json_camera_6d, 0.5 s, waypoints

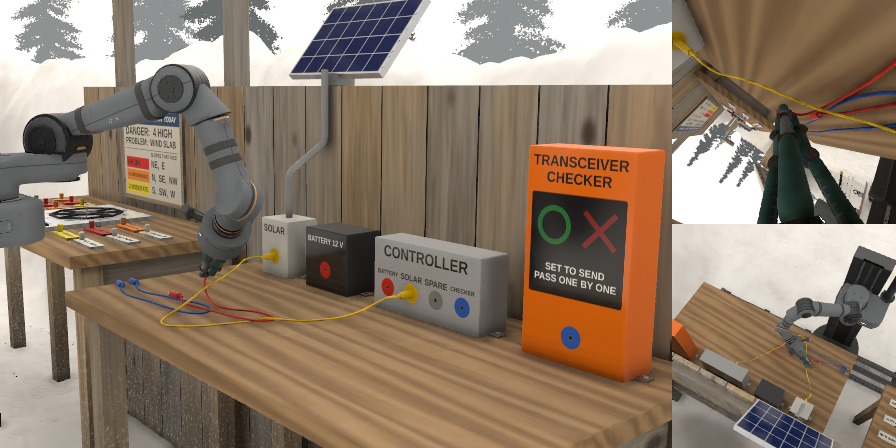R -281 99 1775, -33 49 80, 27 87 -42, 9. Base. Camera 452, 0 -99 -16
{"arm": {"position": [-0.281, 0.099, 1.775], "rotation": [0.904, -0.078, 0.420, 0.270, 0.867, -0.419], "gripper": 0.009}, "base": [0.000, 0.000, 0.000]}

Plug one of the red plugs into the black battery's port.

{"arm": {"position": [-0.233, 0.092, 1.758], "rotation": [0.998, -0.017, 0.054, 0.041, 0.877, -0.479], "gripper": 0.000}, "base": [0.000, 0.000, 0.000]}
